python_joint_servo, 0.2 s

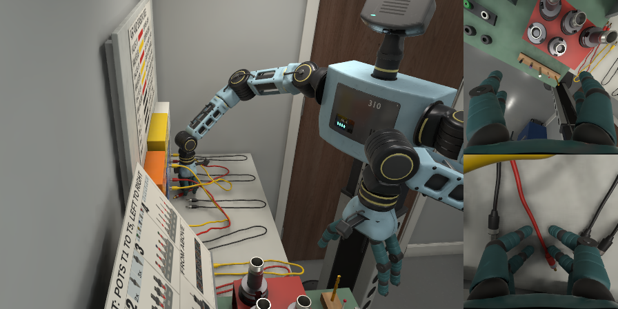R joints 35 73 -74 72 87 -52 -78, 367 -525 815, -3 1 -100, 23 97 0, 23, tips 19 -20 131, 19 19 131, -19 19 131, -19 -19 131. L joints 80 56 -63 102 -92 109 -46, 472 269 1175, 0 0 -100, 0 -100 0, 112, tips 19 66 131, 19 -66 131, -19 -66 131, -19 66 131. Torso joints 824. Base. Camera 952 484 1646, -54 -68 -49, -80 60 5
right.servo_j([0.616, 1.274, -1.287, 1.261, 1.515, -0.915, -1.370])
right.gripper.move(0.023)
right.move_thumb(0.019, -0.020, 0.131)
right.move_index(0.019, 0.019, 0.131)
right.move_middle(-0.019, 0.019, 0.131)
right.move_ring(-0.019, -0.019, 0.131)
left.servo_j([1.402, 0.981, -1.102, 1.778, -1.598, 1.910, -0.801])
left.gripper.move(0.112)
left.move_thumb(0.019, 0.066, 0.131)
left.move_index(0.019, -0.066, 0.131)
left.move_middle(-0.019, -0.066, 0.131)
left.move_ring(-0.019, 0.066, 0.131)
torso.move(0.824)
base.move(0.000, 0.000, 0.000)

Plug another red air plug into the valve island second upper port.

right.servo_j([0.628, 1.242, -1.272, 1.198, 1.532, -0.928, -1.319])
right.move_thumb(0.019, -0.019, 0.131)
right.move_ring(-0.019, -0.020, 0.131)
